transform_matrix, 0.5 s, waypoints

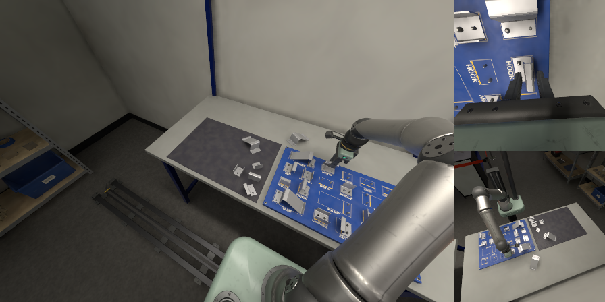R 622 -66 56, 0 0 -100, 100 -1 0, 27. Base. Camera 0 186 660, 56 30 -77, 47 -88 0
matrix: 0.006 1.000 0.003 0.622 1.000 -0.006 -0.002 -0.066 -0.002 0.003 -1.000 0.056; gripper: 0.027
base: 0.000 0.000 0.000

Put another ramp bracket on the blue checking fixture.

matrix: 0.083 0.997 0.004 0.615 0.997 -0.083 -0.002 -0.011 -0.001 0.004 -1.000 0.093
